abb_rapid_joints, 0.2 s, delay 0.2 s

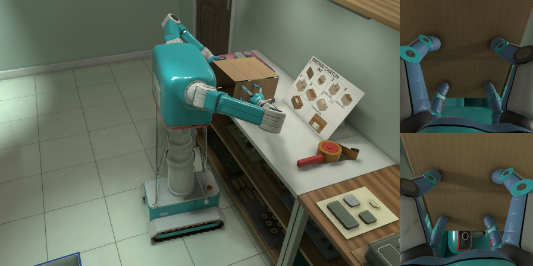R joints 77 68 -95 118 24 40 -85, 353 -73 144, -17 99 -1, -75 -13 -65, 87, tips 0 -52 123, 51 0 123, 0 49 123, -52 0 123. L joints 18 98 -48 133 21 40 -88, 303 213 140, 18 -98 -2, 75 13 64, 86, tips 0 49 123, 52 0 123, 0 -50 123, -50 0 123. Torso joints 352. Base. Camera -345 -1536 1112, 23 76 -61, 96 -27 2
T_ROB_R: MoveAbsJ [76.6,68.1,-95.4,117.7,24.4,40.4,-84.8], vmax, fine, tool0;
T_ROB_R: g_MoveTo 87.5;
T_ROB_R: Set_thumb [0.0,-51.6,123.0];
T_ROB_R: Set_index [51.3,0.0,123.2];
T_ROB_R: Set_middle [0.0,49.3,123.1];
T_ROB_R: Set_ring [-51.9,0.0,123.2];
T_ROB_L: MoveAbsJ [18.1,97.6,-47.6,133.5,21.0,40.4,-88.3], vmax, fine, tool0;
T_ROB_L: g_MoveTo 85.8;
T_ROB_L: Set_thumb [0.0,49.5,122.9];
T_ROB_L: Set_index [51.7,0.0,122.9];
T_ROB_L: Set_middle [0.0,-49.7,123.2];
T_ROB_L: Set_ring [-49.6,0.0,123.1];
Set_torso [351.7];
Set_base [0.0,0.0,0.0];

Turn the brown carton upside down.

T_ROB_R: MoveAbsJ [86.8,70.2,-97.5,117.2,28.5,42.2,-63.2], vmax, fine, tool0;
T_ROB_R: g_MoveTo 86.2;
T_ROB_R: Set_thumb [0.0,-49.6,122.9];
T_ROB_R: Set_index [49.7,0.0,123.1];
T_ROB_R: Set_middle [0.0,49.4,123.0];
T_ROB_R: Set_ring [-49.9,0.0,123.3];
T_ROB_L: MoveAbsJ [27.5,101.1,-45.9,133.0,23.6,41.1,-62.9], vmax, fine, tool0;
T_ROB_L: Set_thumb [0.0,50.1,122.9];
T_ROB_L: Set_index [48.7,0.0,122.9];
T_ROB_L: Set_middle [0.0,-49.5,123.3];
T_ROB_L: Set_ring [-50.0,0.0,123.3];
